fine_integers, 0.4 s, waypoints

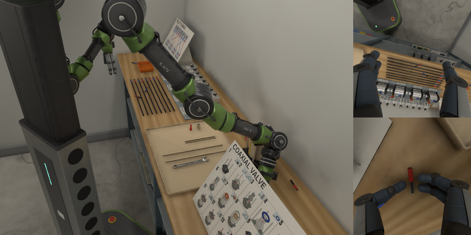R 346 -642 861, 0 0 -100, 98 21 0, 20, tips 0 -19 129, 12 18 131, -12 18 131. L 414 319 1123, 0 0 -100, 42 91 0, 126, tips 0 75 145, 12 -74 147, -12 -74 147. Base. Camera -518 -900 1780, 65 52 -55, 63 -78 1
34626,-64230,86144,-19772,-24403,38,2018,0,-1936,12929,1151,1800,13075,-1151,1783,13116,41397,31902,112293,6794,30659,11,12610,0,7517,14544,1152,-7408,14653,-1151,-7408,14653,0,0,0

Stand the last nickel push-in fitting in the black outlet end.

35391,-61752,93149,-19772,-24400,36,2040,0,-1925,12935,1151,1813,13067,-1151,1795,13108,41399,31918,112287,6795,30660,8,12610,0,7519,14542,1151,-7410,14652,-1151,-7410,14652,-11,-7,-2
